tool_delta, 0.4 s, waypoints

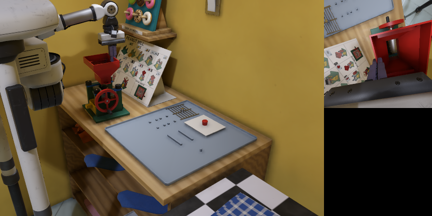R -224 436 1349, 0 100 0, -86 0 -51, 2. Base. Camera 693, 0 46 89, 100 -1 0

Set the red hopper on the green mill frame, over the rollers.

R500500502500500500498 B500500500
